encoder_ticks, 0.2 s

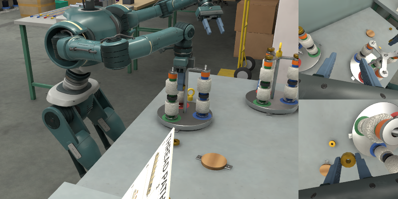R joints 98 30 -89 96 -82 94 -120, 465 -103 213, 0 -1 -100, -11 99 -1, 32. L joints 101 66 -78 102 -71 64 -12, 523 226 356, 47 -57 -67, -77 -64 0, 55. Torso joints 341. Base. Camera 773 -1268 698, -32 85 -41, 94 35 0
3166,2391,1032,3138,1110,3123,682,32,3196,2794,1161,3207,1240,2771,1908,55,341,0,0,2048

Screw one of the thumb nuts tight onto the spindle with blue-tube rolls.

3194,2297,1057,3030,1132,3161,566,1,3196,2794,1161,3207,1241,2771,1907,55,341,0,0,2048
